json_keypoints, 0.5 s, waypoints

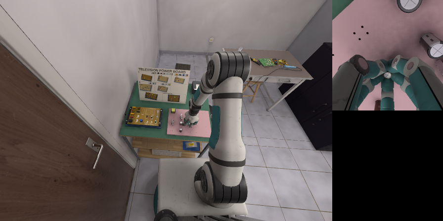R 496 -5 36, 0 0 -100, 100 -10 0, 6, tips 0 -10 145, 9 -3 146, 6 9 146, -7 9 146, -11 -3 146. Base. Camera 15 186 897, 58 -1 -82, -2 -100 0
{"arm": {"points": [495.9, -4.9, 156.5, 482.9, -3.8, 36.5, 508.5, -6.3, 36.5], "thumb": [0.0, -10.4, 145.4], "index": [9.3, -3.4, 145.9], "middle": [6.3, 8.6, 145.9], "ring": [-7.1, 9.2, 146.4], "little": [-11.0, -3.1, 145.6]}, "base": [0.0, 0.0, 0.000]}

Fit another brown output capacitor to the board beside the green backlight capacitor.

{"arm": {"points": [496.0, -3.9, 189.3, 469.5, -1.4, 69.3, 522.1, -6.8, 69.3], "thumb": [0.0, 17.5, 123.5], "index": [-26.2, 8.4, 110.0], "middle": [-16.3, -22.9, 110.4], "ring": [16.8, -23.0, 109.2], "little": [26.2, 8.1, 110.6]}, "base": [0.1, 0.1, 0.000]}
